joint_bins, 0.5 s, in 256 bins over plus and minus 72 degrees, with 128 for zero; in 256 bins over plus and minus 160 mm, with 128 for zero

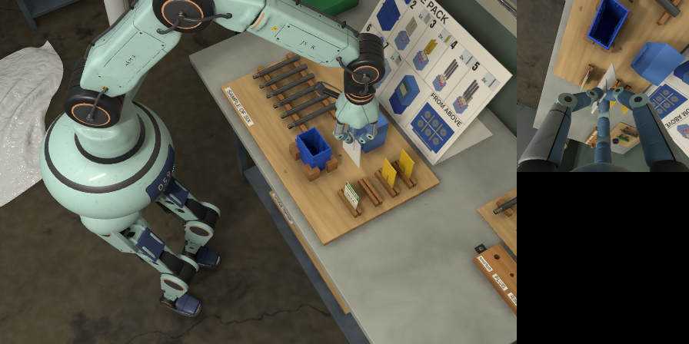R joints -15 28 89 -3 57 -31, 514 137 1006, 0 -1 -100, 68 73 -1, 0, tips 0 -8 146, 7 5 145, -6 5 146. Torso joints 286. Base. Camera 619 -594 2067, -22 47 -86, 94 34 -6

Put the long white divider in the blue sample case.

117 113 156 125 117 141 0 128 128 128 128 128 128 128 128 128 128 128 128 128
